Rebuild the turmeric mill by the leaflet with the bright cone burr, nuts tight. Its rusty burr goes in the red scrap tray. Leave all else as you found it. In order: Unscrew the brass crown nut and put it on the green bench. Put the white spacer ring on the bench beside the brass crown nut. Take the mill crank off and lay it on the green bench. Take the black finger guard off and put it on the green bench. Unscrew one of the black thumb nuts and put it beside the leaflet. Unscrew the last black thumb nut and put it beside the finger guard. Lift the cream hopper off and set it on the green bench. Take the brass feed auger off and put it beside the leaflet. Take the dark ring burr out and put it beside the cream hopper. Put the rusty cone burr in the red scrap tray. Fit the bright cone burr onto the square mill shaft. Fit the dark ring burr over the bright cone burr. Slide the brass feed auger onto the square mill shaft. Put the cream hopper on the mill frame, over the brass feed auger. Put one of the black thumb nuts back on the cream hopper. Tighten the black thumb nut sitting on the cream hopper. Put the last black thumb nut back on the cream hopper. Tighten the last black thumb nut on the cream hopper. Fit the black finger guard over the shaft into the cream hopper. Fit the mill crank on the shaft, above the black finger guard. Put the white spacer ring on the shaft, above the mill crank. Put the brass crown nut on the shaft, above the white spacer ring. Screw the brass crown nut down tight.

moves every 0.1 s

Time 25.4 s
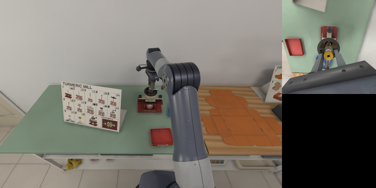C546 R517641403499600500477500597038e531561322

R501499498500558500500
R501499499500559501500
R501499499500559501500
R501499499500558500500
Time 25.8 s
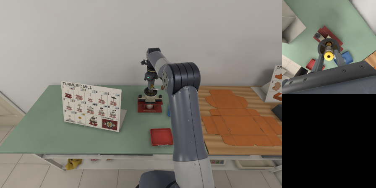C546 R517641403499600500561501579038e531561322

R501499499500558500500
R500499498500559500500
R501499498500558501500
R501499499500558501500
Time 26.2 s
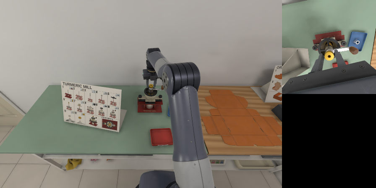C546 R517641403499600500600501503038e531561322

R501499499500558500500
R500499499500558500500
R500499499500558501500
R501499499500559501500
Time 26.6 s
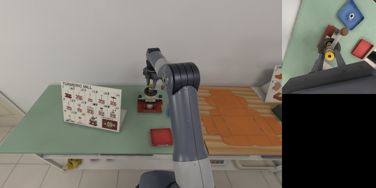C546 R517641403499600500565501424038e531561323

R501499498500558500500
R501499498500559500500
R501498499500558500500
R501499499500557500500
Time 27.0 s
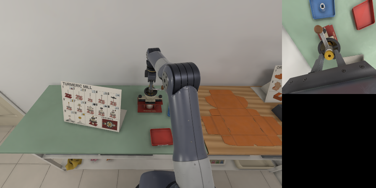C546 R517641403499600500481500402038e531561323

R501499499500557500500
R500499499500559500500
R500499499501555500477
R501499498501533500500
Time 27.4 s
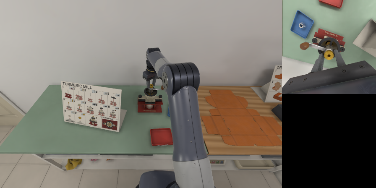C546 R517641403500600500413500451032e531561322

R501499498500512501500
hold
R501499498500495500500
R501499498500474500500
